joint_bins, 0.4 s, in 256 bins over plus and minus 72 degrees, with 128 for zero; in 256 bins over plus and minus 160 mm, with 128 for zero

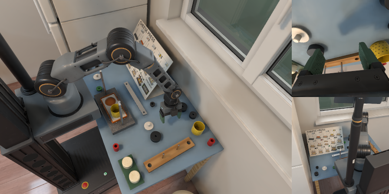R joints 25 55 91 -22 32 -85, 497 -250 79, -4 -21 -98, 98 -20 0, 80. Torso joints 572. Base. Camera 101 -612 965, 32 49 -81, 86 -51 3

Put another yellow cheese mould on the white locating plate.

131 133 115 126 128 97 216 128 128 128 128
